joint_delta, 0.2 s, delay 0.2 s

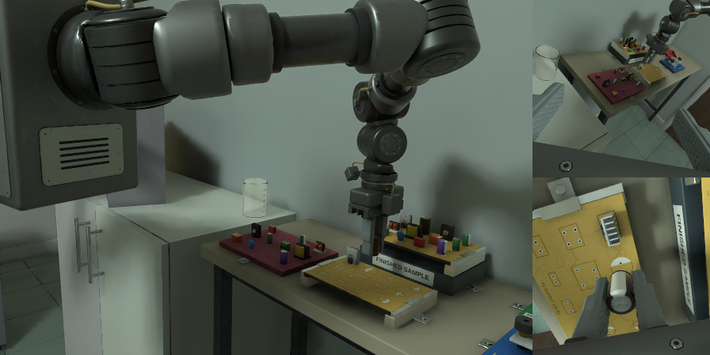R joints 104 47 -125 97 -65 6 -116, 519 -394 80, 0 0 -100, 96 -26 0, 23. L joints -8 65 40 135 -56 30 -87, 386 310 333, 42 -86 -28, -86 -47 17, 110. Torso joints 806. Base. Camera -278 -702 387, 79 57 -21, 59 -81 3

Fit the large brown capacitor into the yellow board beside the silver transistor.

R460500509484518474467496 L500500500500500500499500 B500500500
